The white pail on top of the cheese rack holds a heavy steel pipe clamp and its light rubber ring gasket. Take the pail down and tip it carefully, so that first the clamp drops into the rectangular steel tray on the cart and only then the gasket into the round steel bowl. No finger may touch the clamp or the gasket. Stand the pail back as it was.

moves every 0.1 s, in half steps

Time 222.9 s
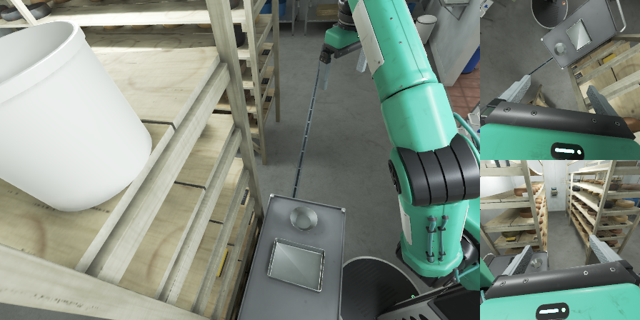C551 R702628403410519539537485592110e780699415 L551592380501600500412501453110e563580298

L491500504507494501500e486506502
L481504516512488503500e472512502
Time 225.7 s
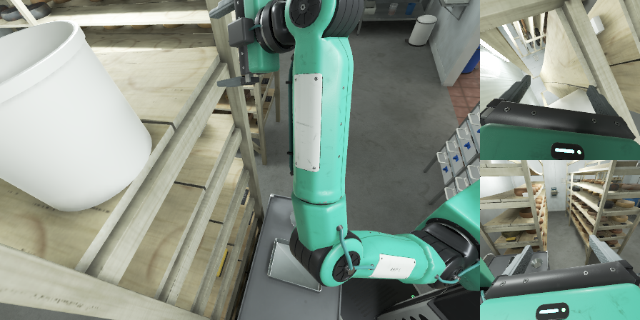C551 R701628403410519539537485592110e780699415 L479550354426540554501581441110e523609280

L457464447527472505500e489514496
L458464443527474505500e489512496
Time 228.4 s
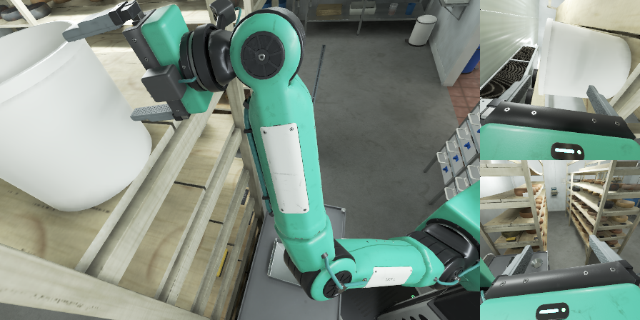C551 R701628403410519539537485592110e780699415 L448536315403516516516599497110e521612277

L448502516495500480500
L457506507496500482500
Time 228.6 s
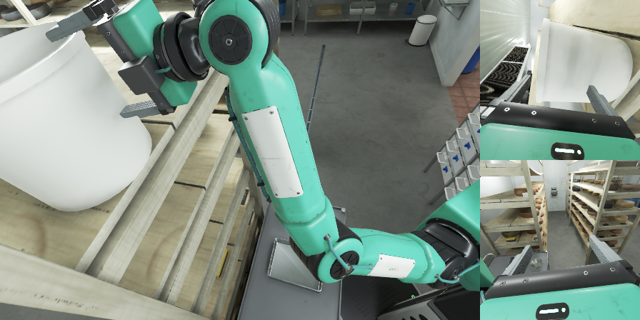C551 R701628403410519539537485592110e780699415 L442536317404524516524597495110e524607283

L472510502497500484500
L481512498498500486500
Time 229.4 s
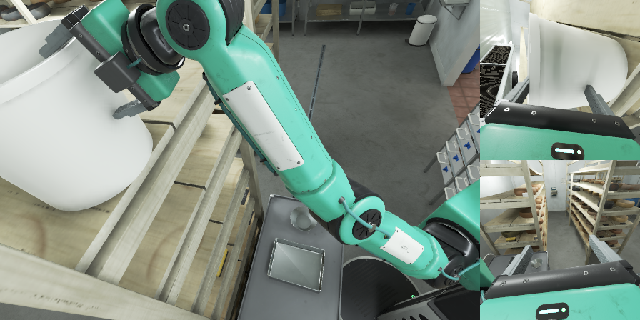C551 R702628403410519539537485592110e780699415 L438538318408537516536593493091e533598293

L527500487498500492470
L530498488498500490500
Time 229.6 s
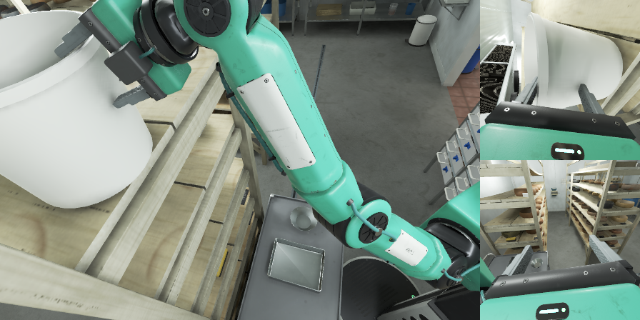C551 R703628403410518539537485592110e780699415 L443535317408537516536593494065e534596292

L532510487496498486490
L535516486497500484500
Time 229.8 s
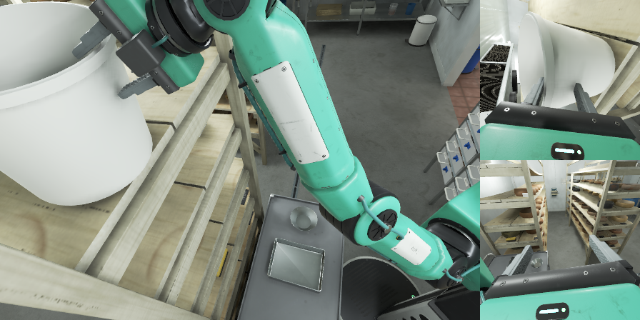C551 R702629403410519539537485592110e780699415 L448535317410540515540591493056e536595292

L536526483495500480495
L534536482494500478500
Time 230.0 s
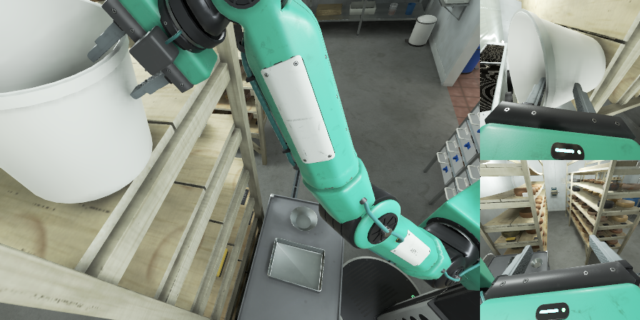C551 R702628403410519539537485592110e780699415 L453536316412546515545589492053e536595290

L524544484496498478491
L519546489495498476500
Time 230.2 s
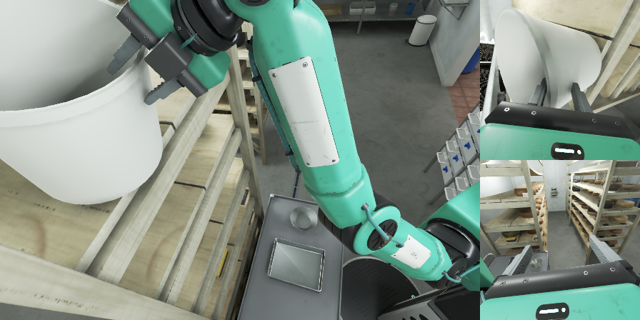C551 R702628403410519539537485592110e780699415 L457540314416552514551585491045e535596289

L514548493495500476490
L513542494495500476486
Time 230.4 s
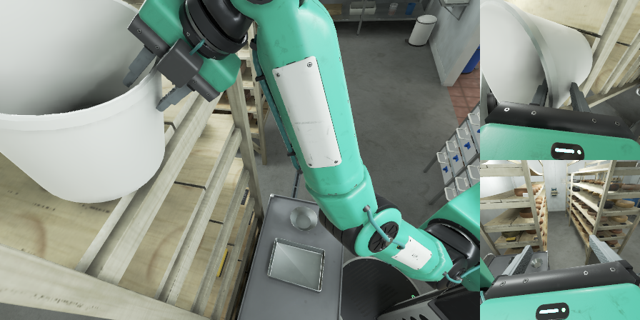C551 R702628403410518539537485592110e780699415 L461543314421559514559580490035e535596288

L503534496495500480465
L495518498497500493500
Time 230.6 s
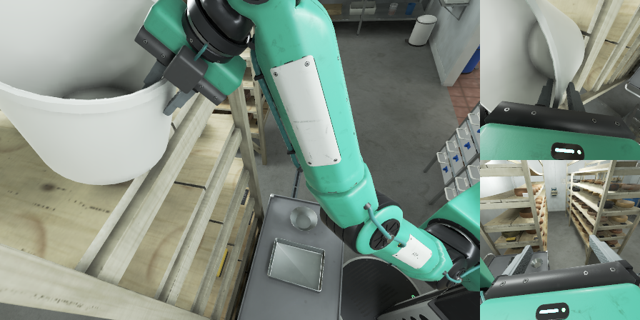C551 R702628403410519539537485592110e780699415 L463547313426566513565575488019e537595290

L479508499500498504500
L479496497
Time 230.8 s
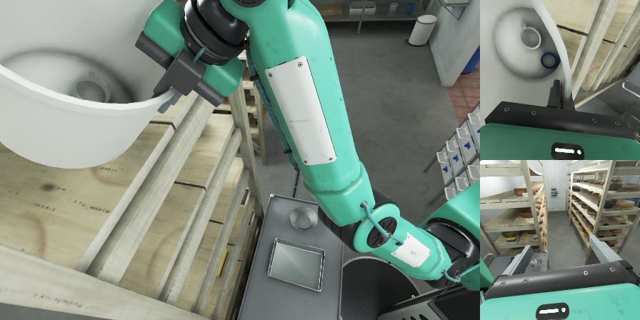C551 R701628404410519539537485592110e780699415 L460549314426567512565575488003e535596289

L490484493503500505500
L506480493
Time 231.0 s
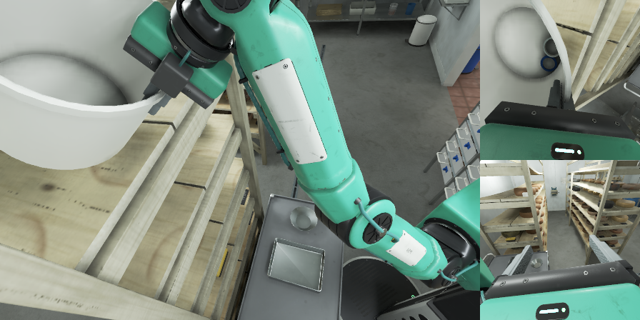C551 R700628403410519539537485592110e780699415 L457549314427567512566574488003e537594291

L513478494
hold
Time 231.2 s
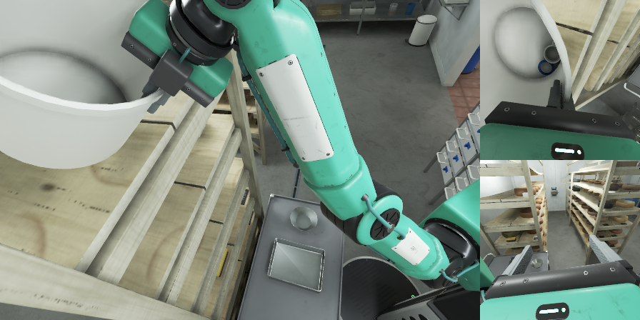C551 R701628403410519539537485592110e780699415 L459547313426566512565575488003e539593292

hold
hold
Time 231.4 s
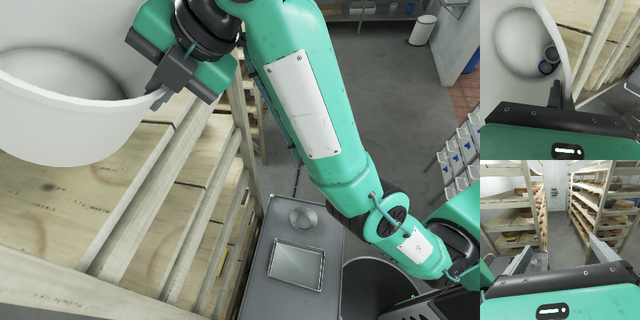C551 R702628403410519539537485592110e780699415 L460546314426566512565575488003e539592292

hold
L498494496
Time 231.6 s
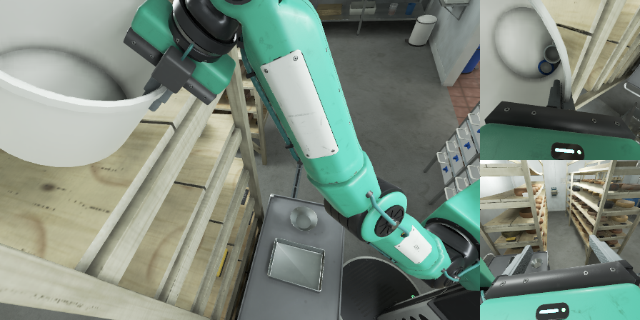C551 R701628403410519539537485592110e780699415 L459547314426566512565575488003e539592292

hold
L517486499501504506500
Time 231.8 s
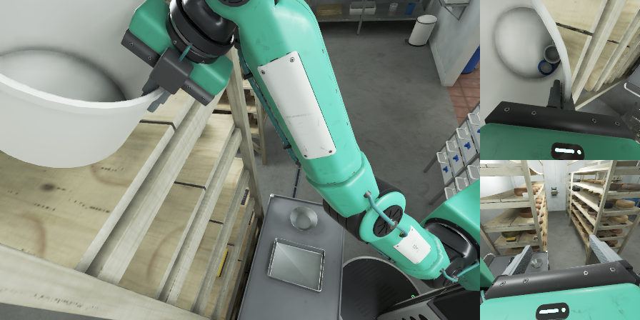C551 R701628403410519539537485592110e780699415 L458547314426566512565575488003e540592292

L535482504501510506500
L552480511503516507500
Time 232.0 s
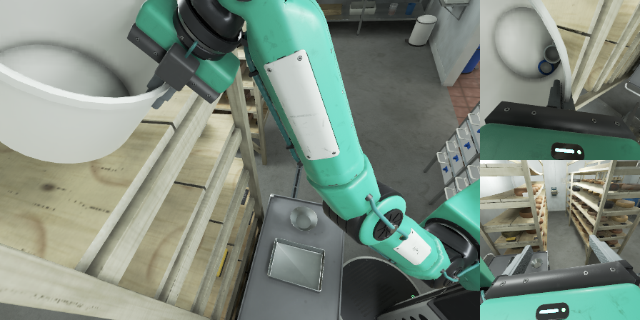C551 R701628403410519539537485592110e780699415 L462546314426566515564575486003e539593291

L568480517505522511500
L585484522506530513500
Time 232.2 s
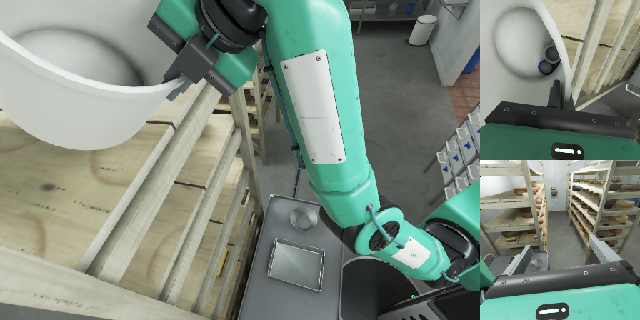C551 R701628403410519539537485592110e780699415 L468544317426564521561577481003e536595287

L601494528506536513500e473530438
L610508532506538508500e483526426
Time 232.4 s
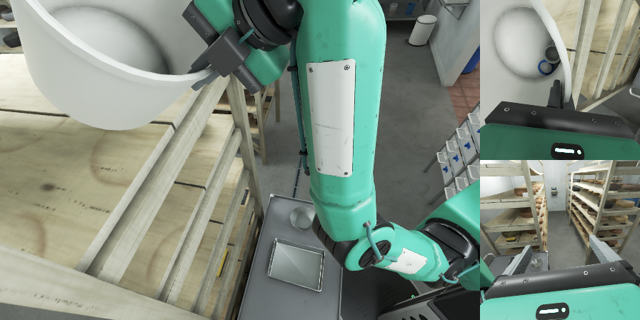C551 R701628403410519539537485592110e780699415 L478543320428561532555579475003e533598281

L615524539505538506500e483528431
L610536541504536503500e479532446
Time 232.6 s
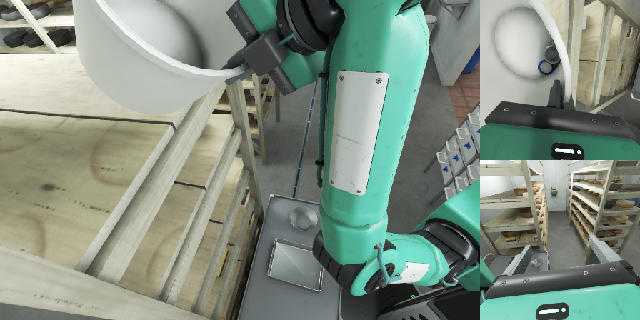C551 R701628403410519539536485592110e780699415 L490546324432560543550580468003e532601273

L604550544501534502500e474536459
L596562545499532498500e471538472
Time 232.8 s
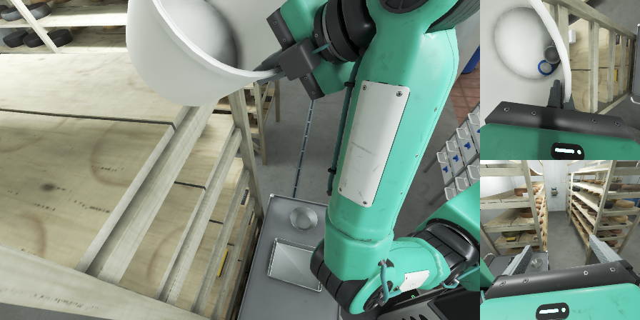C551 R701628403410519539537485592110e780699415 L502551329439560551546580461003e529604269

L589572544498530496500e469542481
L583578541497526495500e469540490
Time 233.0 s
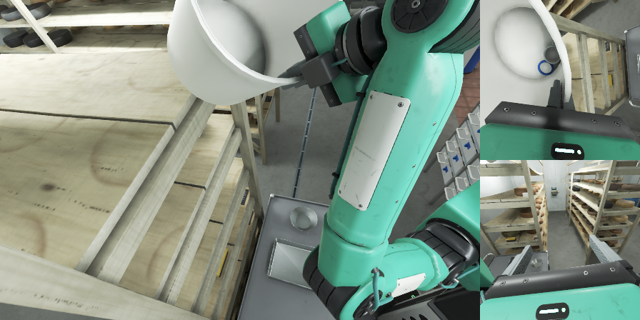C551 R701628403410519539537485592110e780699415 L511559335446563556542578454003e526608267

L580582538497522493500e469538495
L574586536494518492500e472536498
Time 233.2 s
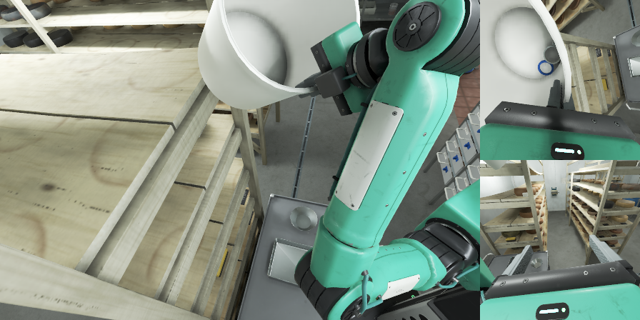C551 R701628403410519539537485592110e780699415 L520568339453566559541575448003e523612267

L570590536492516493500e474534501
L563596535489512492500e478530504
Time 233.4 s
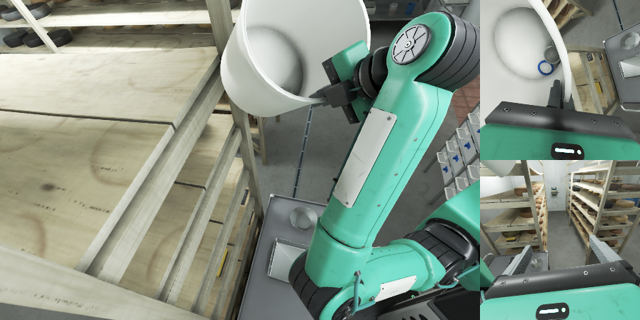C551 R701628403410519539537485592110e780699415 L527578343459570559540571442003e521615267

L558600535487508491500e480526505
L551604533486502489500e482524508
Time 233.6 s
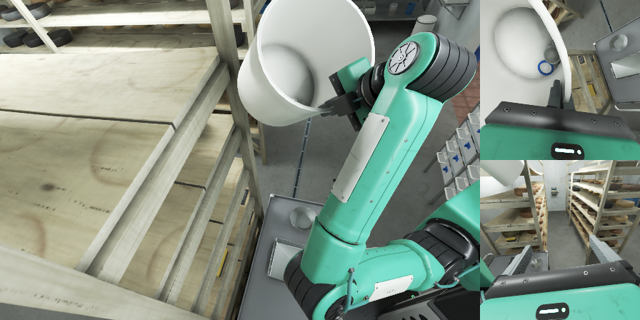C551 R701628403410519539537485592110e780699415 L533590347464575555541566436003e519618268

L546602532486498489500e483520510
L540606528483494488500e486516513
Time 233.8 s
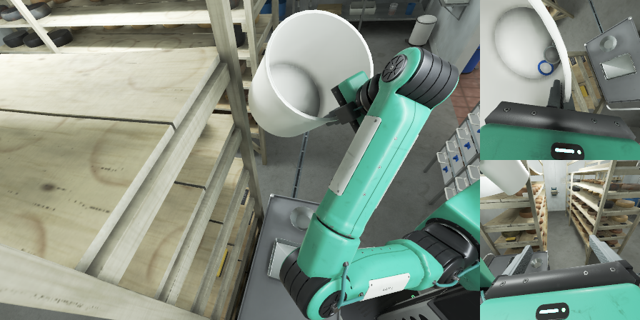C551 R701628403410519539537485592110e780699415 L538601351467581549544559432003e517620269

L533608524482490486500e487514515
L532610520482484484500e487514519
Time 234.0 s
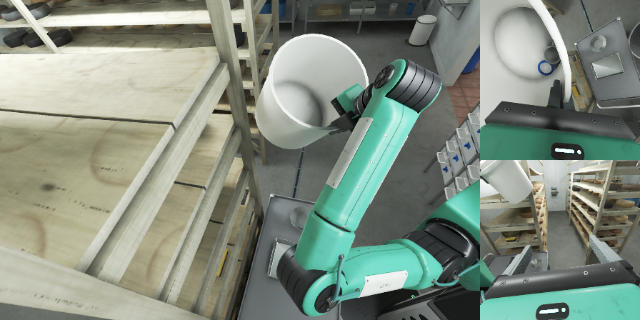C551 R701628403410519539537485592110e780699415 L542613354471586541549551429003e516621271

L529608515481480483500e490510520
L527606510480478481500e490510520
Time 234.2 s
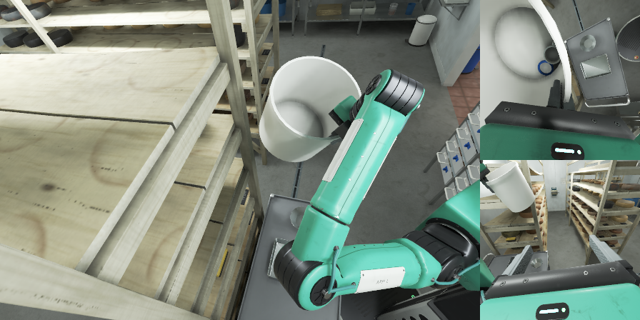C551 R701628403410519539537485592110e780699415 L545625356474591531558540429003e515622273

L525598506480476481500e490512520
L524592500483474482500e489514519
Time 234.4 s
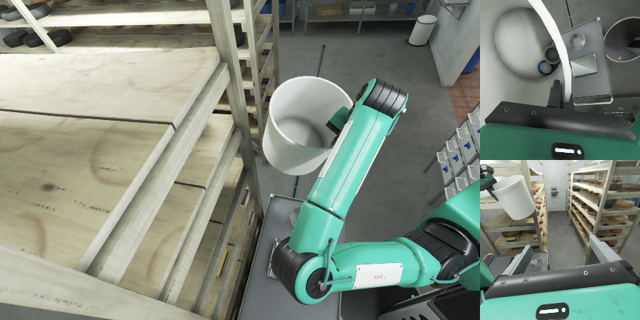C551 R701628403410519539537485592110e780699415 L548637357480596520567529432003e513623276

L524588495484474481500e489516514
L527584492485476478500e487520510
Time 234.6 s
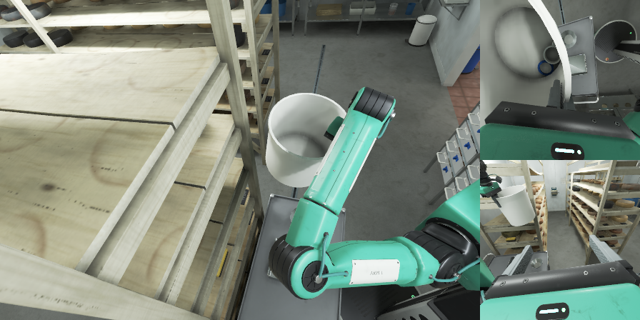C551 R701628403410519539537485592110e780699415 L550647357486598511576518438003e512625277

L528580489484476476500e486522509
L527578487487474477500e486526504
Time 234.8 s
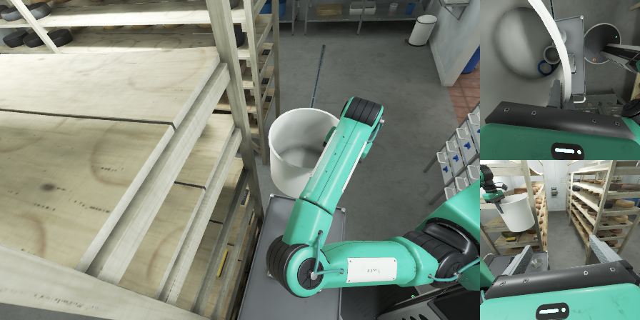C551 R701628403410519539537485592110e780699415 L554656356495600503583506444003e511628278

L527576487487474477500e487528500
L528574485488476475500
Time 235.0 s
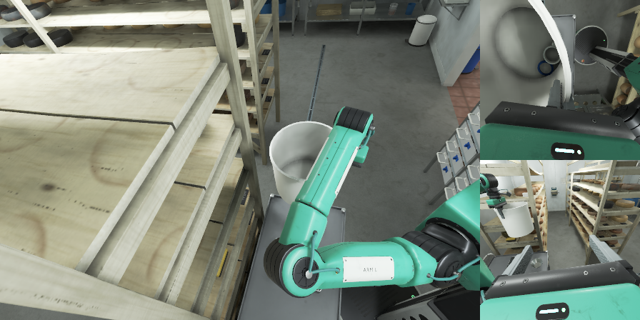C551 R701628403410519539537485592110e780699415 L556665355504600498588495453003e509631278

L532572483490476474500
L533572480490474474500
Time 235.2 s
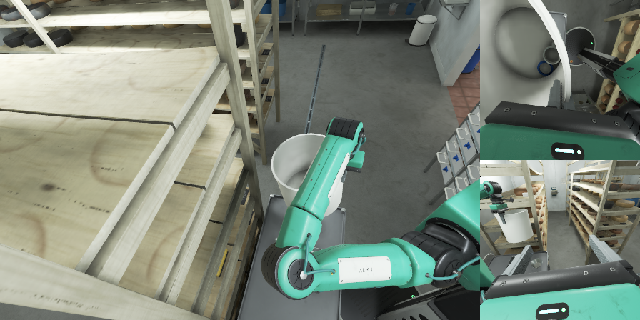C551 R701628403410519539537485592110e780699415 L560673353516599494591483461003e507636277

L532570478490476474500
L534568478492476473500e488546475
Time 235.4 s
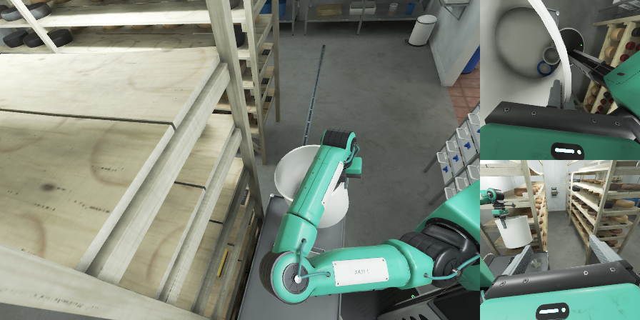C551 R701628403410519539537485592110e780699415 L563681351527596491591472471003e505641275

L535568477494476472500e492548468
L537566476495476471500e494552463
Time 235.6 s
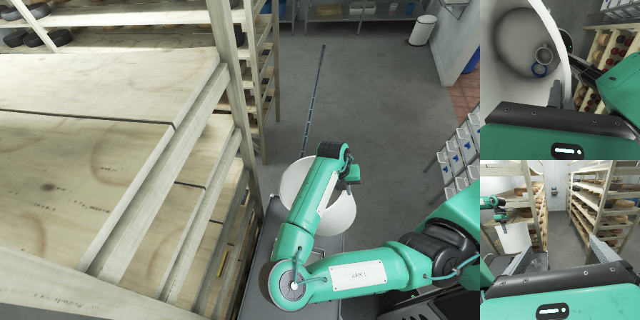C551 R701628403410519539537485592110e780699415 L567689349539592492590460480003e504647272

L537564476495476471500
L539564475497476470500
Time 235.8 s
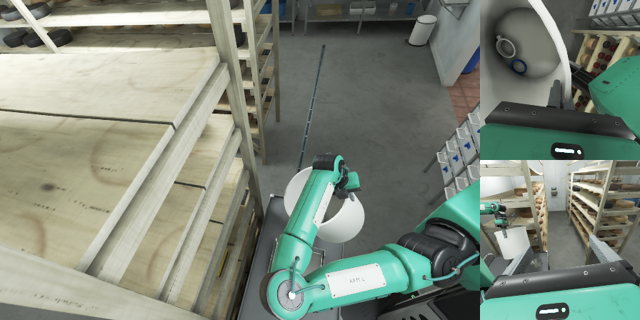C551 R701628403410519539537485592110e780699415 L572696347550586494586450489003e504653267

L540564472499476470500
L540564472499478470500
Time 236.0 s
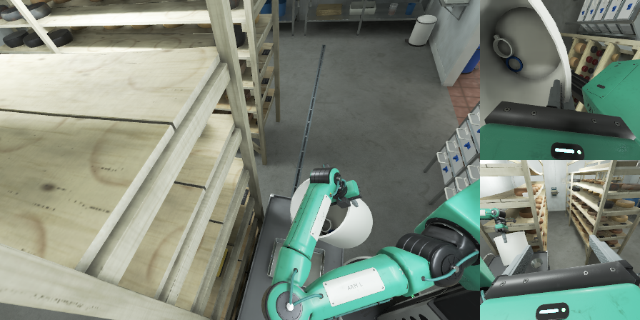C551 R701628403410519539537485592110e780699415 L576703345561579499579439497003e504661261

L539564471499478470500
L539560471500478471500
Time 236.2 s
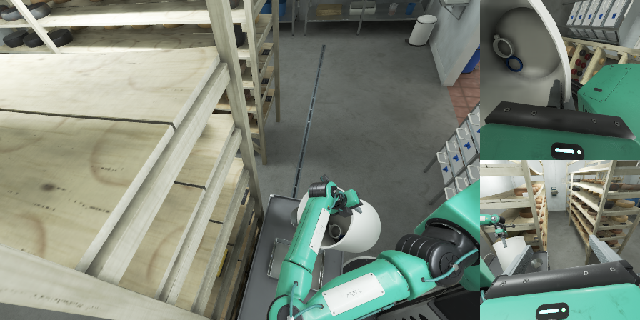C551 R701628403410519539537485592110e780699415 L580711342570571504571430503003e506668254

L536554474503480474500
L531544477502484477500
